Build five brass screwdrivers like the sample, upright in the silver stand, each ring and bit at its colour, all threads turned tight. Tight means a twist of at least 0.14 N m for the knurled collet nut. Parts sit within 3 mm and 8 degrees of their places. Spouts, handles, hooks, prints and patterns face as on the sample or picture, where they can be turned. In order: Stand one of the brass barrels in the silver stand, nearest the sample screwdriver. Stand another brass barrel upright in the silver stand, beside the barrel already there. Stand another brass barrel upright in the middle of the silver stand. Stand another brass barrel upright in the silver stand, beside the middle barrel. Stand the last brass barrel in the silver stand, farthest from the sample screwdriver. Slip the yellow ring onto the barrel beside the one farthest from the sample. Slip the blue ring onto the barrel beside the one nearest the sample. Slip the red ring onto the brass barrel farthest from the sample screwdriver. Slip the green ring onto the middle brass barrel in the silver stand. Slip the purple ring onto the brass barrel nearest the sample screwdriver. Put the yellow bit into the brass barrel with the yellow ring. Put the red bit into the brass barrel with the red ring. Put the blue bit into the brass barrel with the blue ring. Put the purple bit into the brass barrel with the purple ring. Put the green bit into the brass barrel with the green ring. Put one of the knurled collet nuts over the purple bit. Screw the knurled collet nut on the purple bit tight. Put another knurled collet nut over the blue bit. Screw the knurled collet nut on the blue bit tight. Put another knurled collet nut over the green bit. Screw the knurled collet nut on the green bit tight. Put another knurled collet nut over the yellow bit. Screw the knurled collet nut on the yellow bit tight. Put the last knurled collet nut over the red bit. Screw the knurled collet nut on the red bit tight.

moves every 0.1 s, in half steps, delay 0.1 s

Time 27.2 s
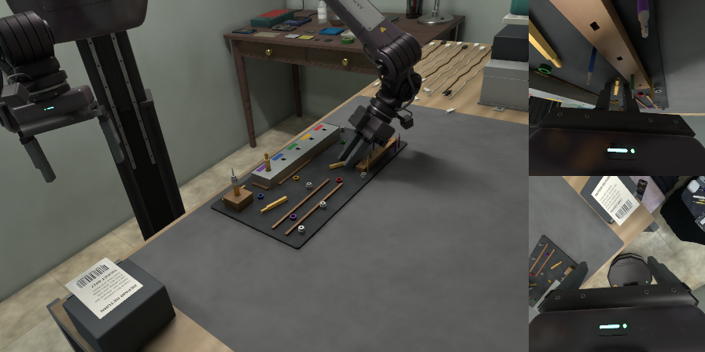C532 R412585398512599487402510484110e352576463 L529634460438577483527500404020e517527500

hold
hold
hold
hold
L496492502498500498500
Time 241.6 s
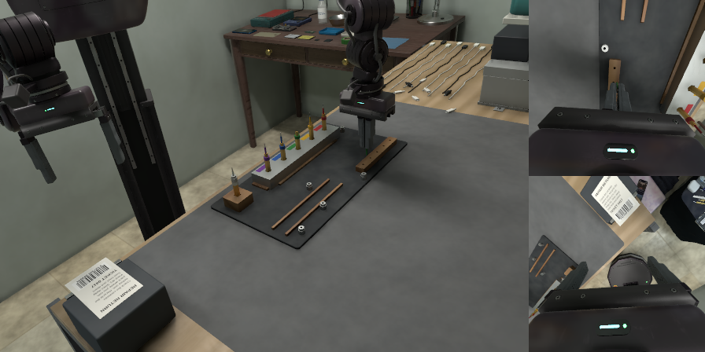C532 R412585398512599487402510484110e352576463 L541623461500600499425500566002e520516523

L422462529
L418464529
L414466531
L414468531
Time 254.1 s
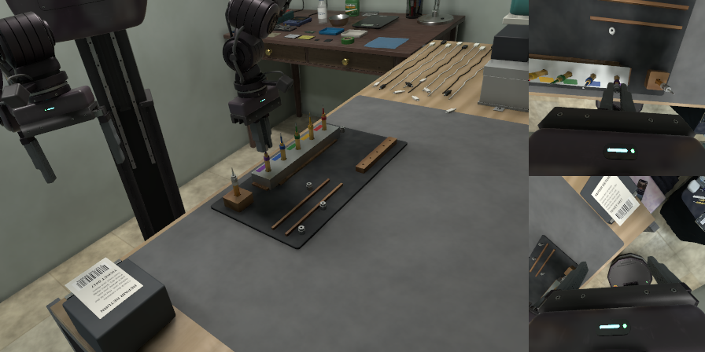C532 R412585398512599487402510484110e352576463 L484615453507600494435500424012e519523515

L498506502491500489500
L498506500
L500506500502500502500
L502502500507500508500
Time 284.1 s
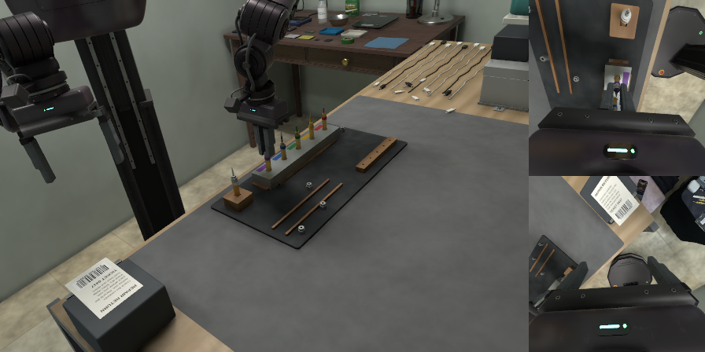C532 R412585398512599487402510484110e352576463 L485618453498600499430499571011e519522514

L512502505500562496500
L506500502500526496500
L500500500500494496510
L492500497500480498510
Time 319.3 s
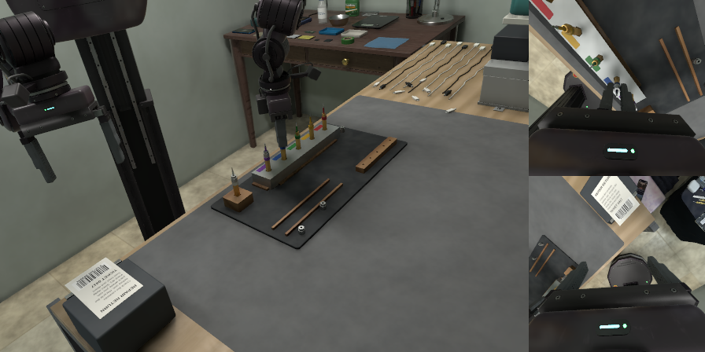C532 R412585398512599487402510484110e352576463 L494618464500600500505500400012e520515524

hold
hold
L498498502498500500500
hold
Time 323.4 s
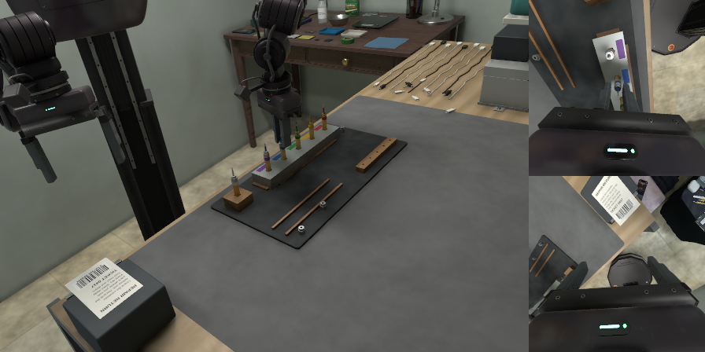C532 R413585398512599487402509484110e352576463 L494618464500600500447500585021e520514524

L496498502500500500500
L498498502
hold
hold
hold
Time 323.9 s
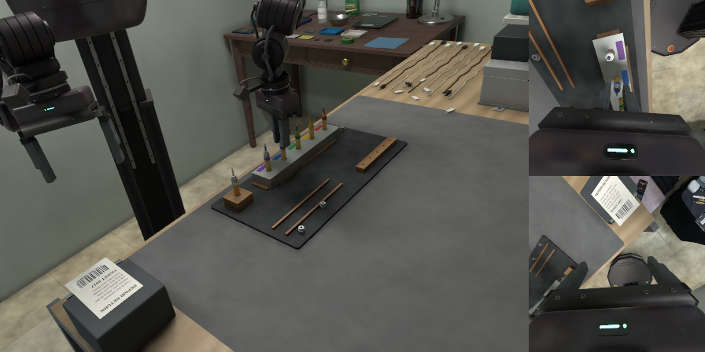C532 R412585398512599487402510484110e352576463 L494618464500600500447500585021e520514524

L498488500
L498476502
L498462502500498500500
L496456500500492500500
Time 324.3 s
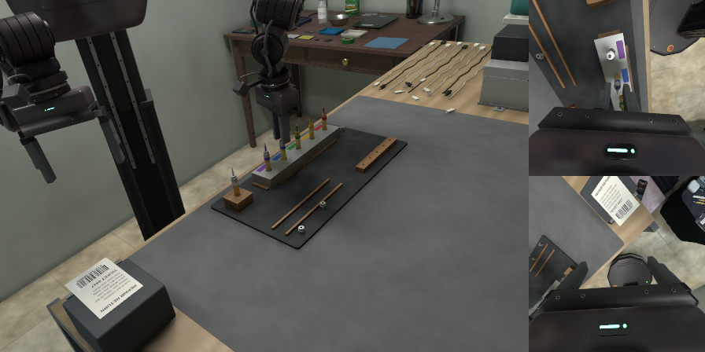C532 R412585398512599487402510484110e352576463 L494615464500600500447500585021e521513524

L498464496500484500500
L499478492500474500500
L499492486500468500500
L499500478500466500500
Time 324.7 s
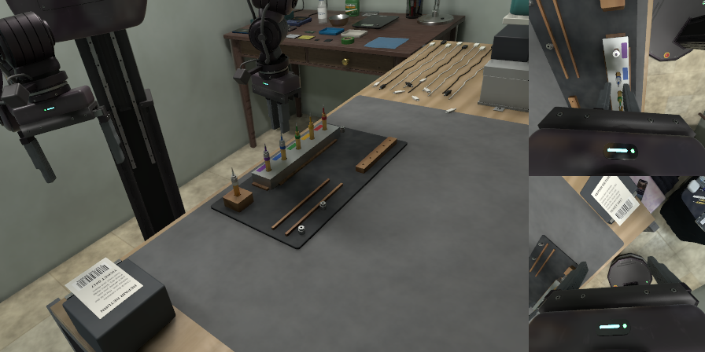C532 R412585398512599487402510484110e352576463 L494608462500600500435500576021e521511525

L500506472500464500500e502512468
L500508466500464500504
L503508460500464500500
L503512456500464500500
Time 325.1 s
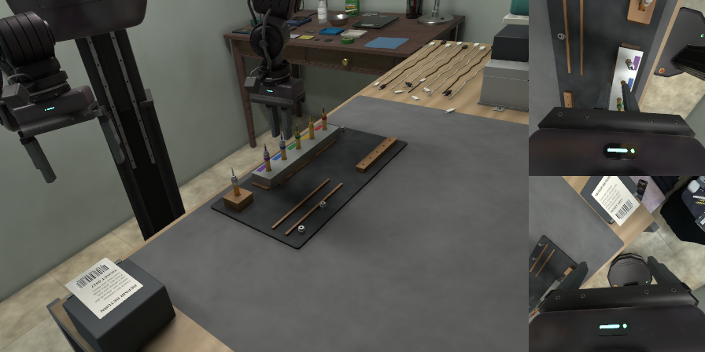C532 R412585398512599487402510484110e352575463 L495610455500600500416500555021e521514520

L503514452500464498500
L503514450500464498500
L503514446498464500500
L504516442498464500500
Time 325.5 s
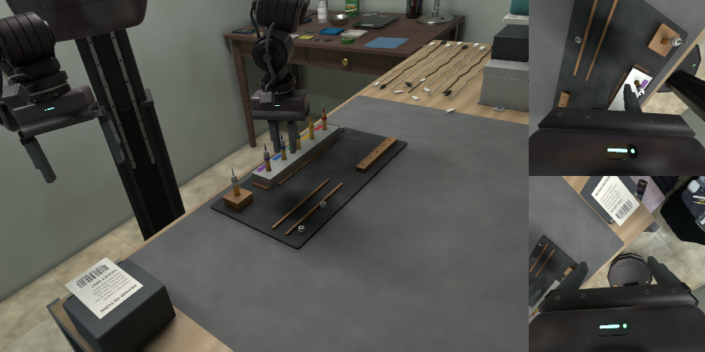C532 R412585398512599487402510484110e352576463 L496614442500600500403500526025e520520508

L504518442500464500500
L504518442500464498500
L504518442500464498500
L504518442498464500500
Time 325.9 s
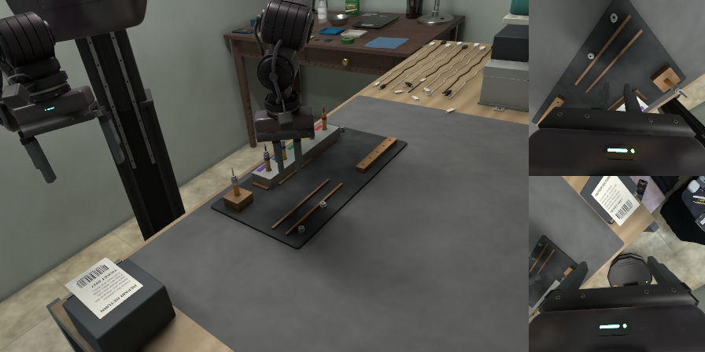C532 R412585398512599487402510484110e352576463 L497618431500600500400500502025e517525499

L504518444498464500500
L503518446498464498500
L501516448500464498500
L501516452500464500500
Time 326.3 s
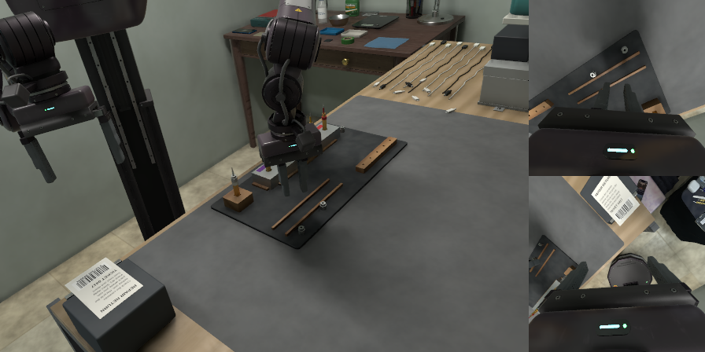C532 R412585398512599487402510484110e352576463 L499623418500600500404500474025e512529488

L503516458498464500500
L502514462498464500500
L502512468500464500500
L500510474500464498500
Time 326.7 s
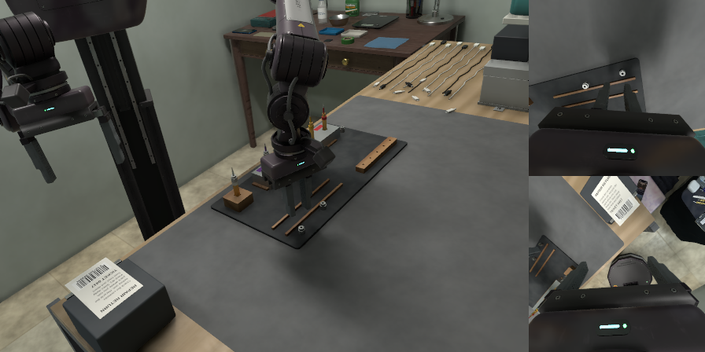C532 R412585398512599487402510484110e352576463 L499626409500600500415500448025e507533479

L499508480498464498500
L499506488498468500500
L498504494500476500500
L498502498500486500500
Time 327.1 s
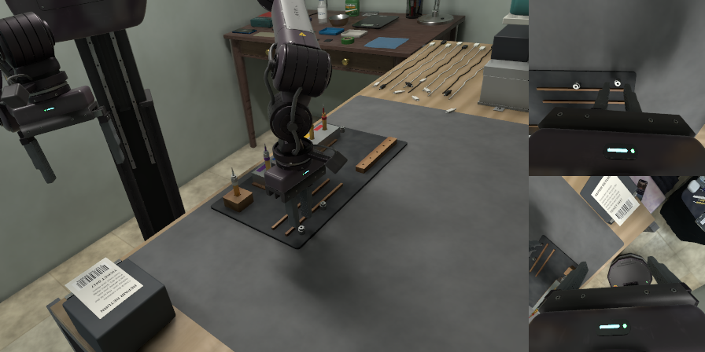C532 R412585398512599487402510484110e352576463 L500629404500600500431500428025e503535475

L498500500500494500500
hold
hold
hold
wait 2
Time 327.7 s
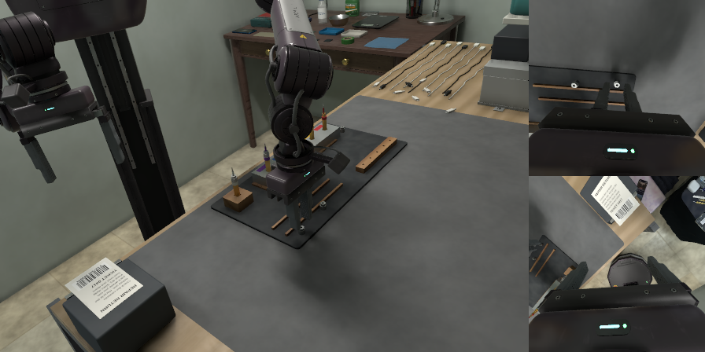C532 R412585398512599487402510484110e352576463 L500629404500600500434500425025e502535474

hold
L498496504
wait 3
L496504502
L496512504
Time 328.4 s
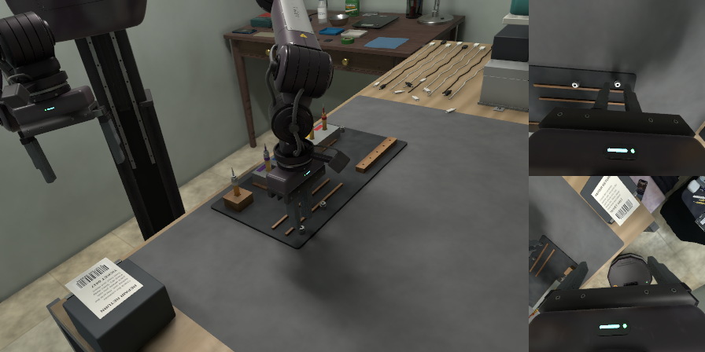C532 R412585398512599487402510484110e352576463 L500629404500600500434500425025e502535474

L496518504
L496520504
L496518502
L498512500
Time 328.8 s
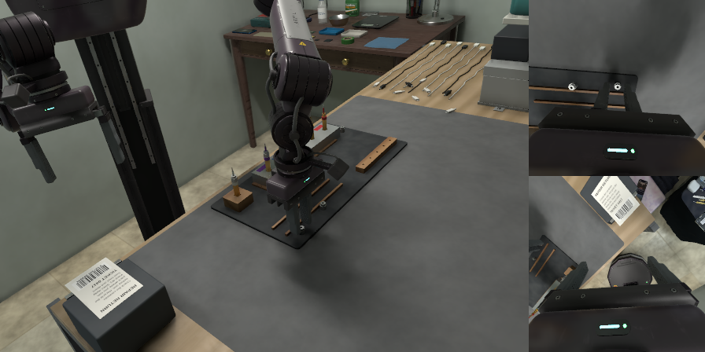C532 R412585398512599487402510484110e352576463 L500633405500600500434500425025e501537474

L498504502
hold
L498498502
L498498502500498500475
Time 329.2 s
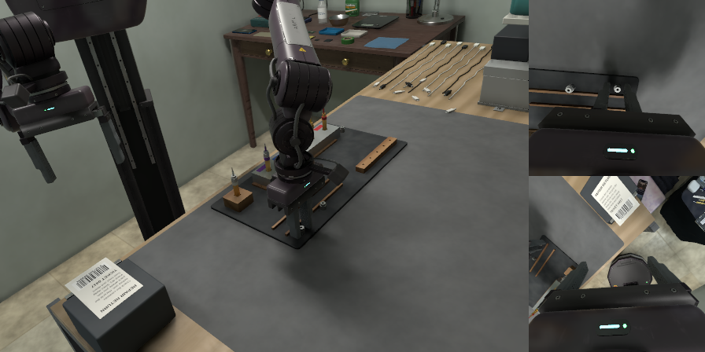C532 R412585398512599487402510484110e352576463 L499635405500600500434500425025e500537473

hold
hold
hold
hold
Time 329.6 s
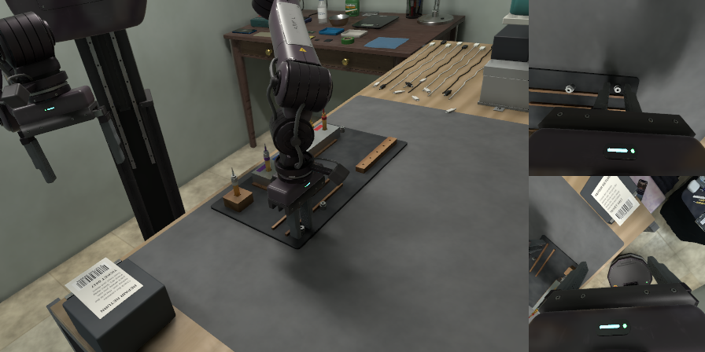C532 R412585398512599487402510484110e352576463 L500635405500600500435500424025e500537473

hold
hold
hold
L498488502
L498478502
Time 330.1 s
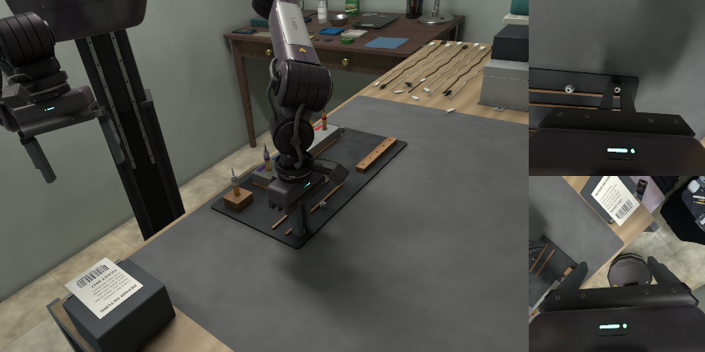C532 R412585398512599487402510484110e352576463 L500635405500600500435500424011e500537473

L498474502
L496476502500496500500
L498484502500476498500
L498494502500450500500
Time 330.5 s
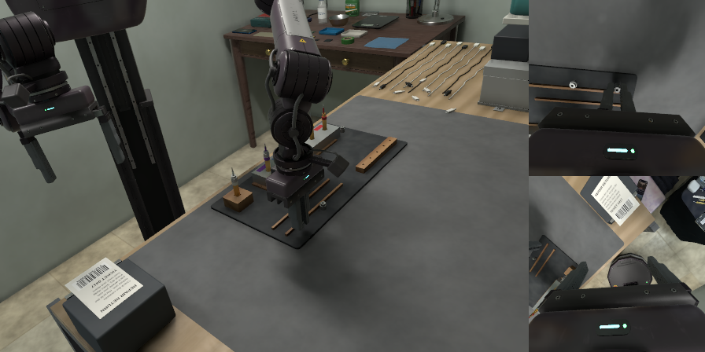C532 R412585398512599487402510484110e352576463 L499630404500600500436500423011e502536474

L498498502500424500500
L498498502500408500500
L498498502500402500500
L498498502500400500500
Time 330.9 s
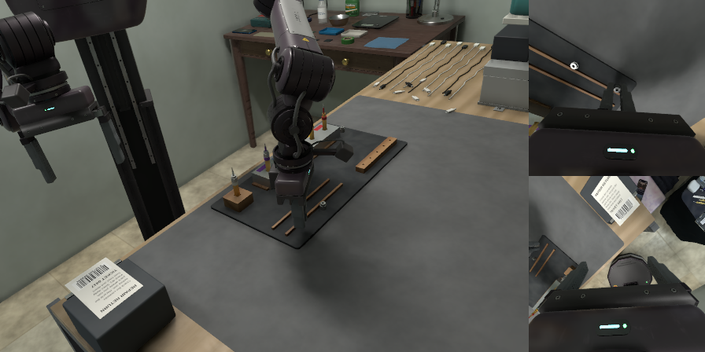C532 R412585398512599487402510484110e352576463 L500630404500600500484500401011e501538475

L496498502500398500500
L496498502500398500500
L496498502500400500500
L498498504500404500500
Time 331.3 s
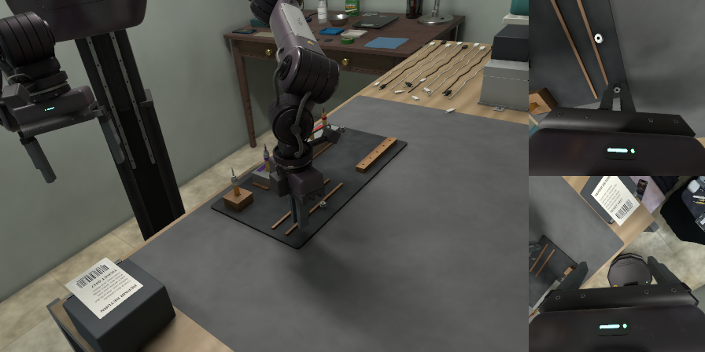C532 R412585398512599487402510484110e352576463 L499630404500600500557500418011e499542476

L498498502500418498500e494506496
L498498502500436500500
L498494504500460500500
L497494510500476500500
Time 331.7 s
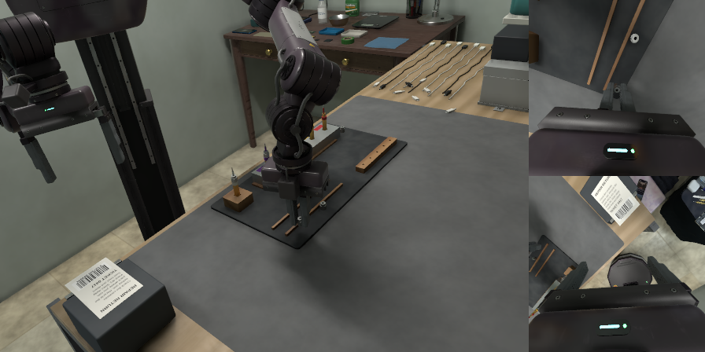C532 R412585398512599487402510484110e352576463 L500630404500600500594500467011e498544477

L499488522500478500500
L500482538500472500500
L503476554500468500500e529496548
L504472570500464500500e542480559
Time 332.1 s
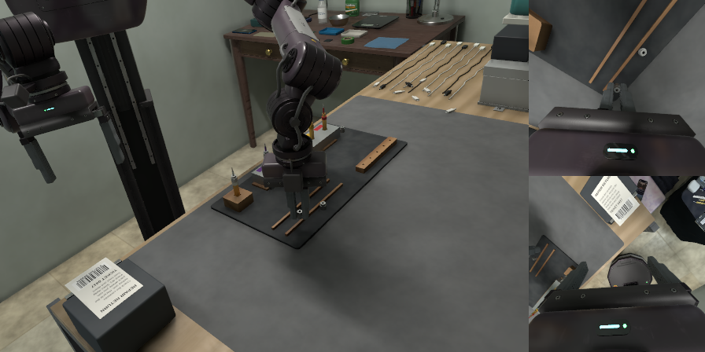C532 R412585398512599487402510484110e352576463 L500628409500600500599500487011e501545482

L503468584500464500500e550464569
L500468594500466500500e551452575
L502468600500468500500e549440577
L501468602502468502500e543432577
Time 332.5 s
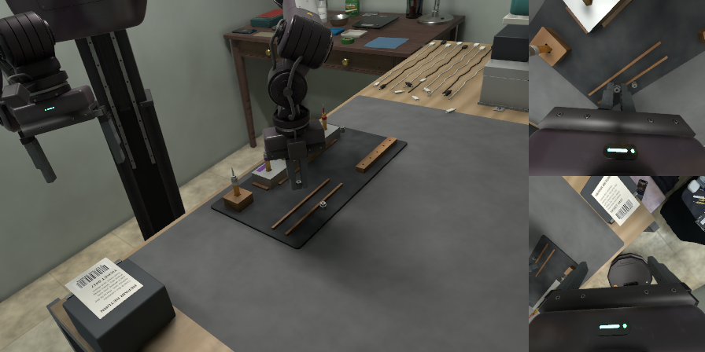C532 R412585398512599487402510484110e352576463 L501621426501600499599499514011e512538498

L501468602502466502500e533430576
L501470602500466502500e523430582
L501470602500466502500
L504472598500466500500
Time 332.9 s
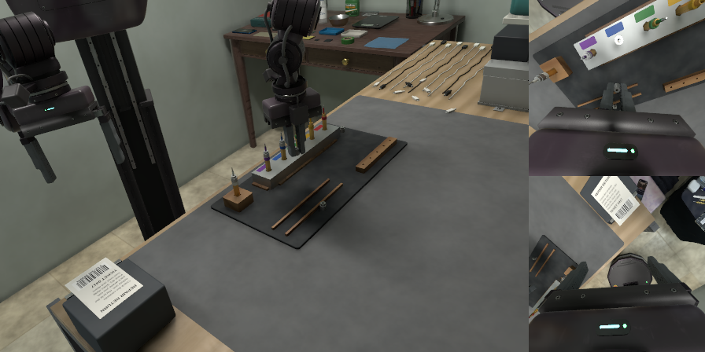C532 R412585398512599487402510484110e352576463 L502615449500600500592500538011e520522517

L503476586500466500500
L501480576500466500500
L500486558500466500500
L501492542500468500500
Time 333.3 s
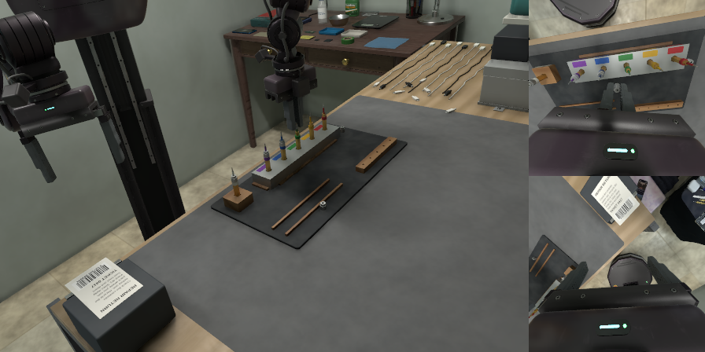C532 R412585398512599487402510484110e352576463 L503610469500600500579500561011e519506532

L500496524500476500500
L499498512500486500500
hold
L498500502500498500500
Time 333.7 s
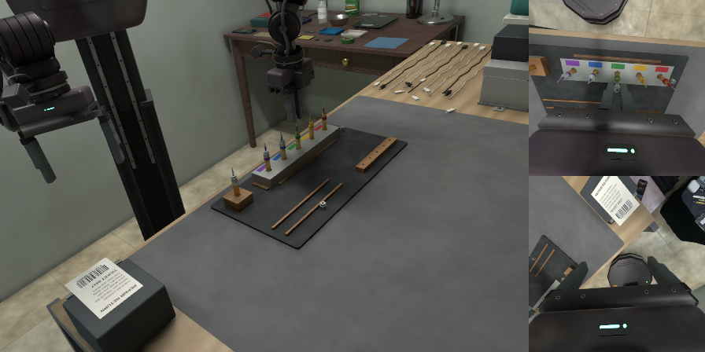C532 R412585398512599487402510484110e352576463 L503609475500600500566500575011e518500536

hold
hold
hold
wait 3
L500500500
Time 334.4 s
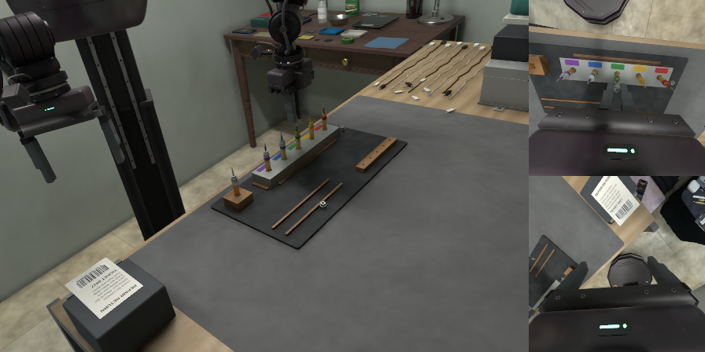C532 R412585398512599487402510484110e352576463 L503609475500600500565500576011e518500536

L500504500
L500508500
L498508502
L498508502
